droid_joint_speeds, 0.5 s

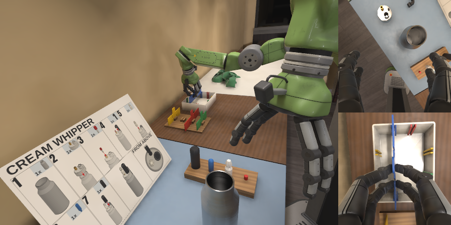R joints 49 10 48 41 118 122 -44, 342 -634 81, -26 -23 -94, -64 77 -1, 0, tips 18 -6 145, 18 6 146, -18 7 146, -18 -6 146. L joints -10 5 59 69 100 165 -152, 569 125 259, 26 3 -97, 10 -99 0, 126, tips 18 74 147, 18 -74 147, -18 -74 147, -18 74 147. Torso joints 804. Base. Camera 812 325 506, -27 -85 -45, -93 36 -11

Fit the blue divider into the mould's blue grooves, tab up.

[0.00, 0.01, -0.07, 0.01, 0.05, -0.07, 0.06, 1.00, 0.000, 0.000, 0.000, 0.000, 0.000, 0.000, 0.000, 0.000, 0.000, 0.000, 0.000, 0.000, 0.00, 0.00, 0.00, 0.00, 0.00, 0.00, 0.00, 0.00, 0.000, 0.000, 0.000, 0.000, 0.000, 0.000, 0.000, 0.000, 0.000, 0.000, 0.000, 0.000, 0.000, 0.000, 0.000, 0.000]
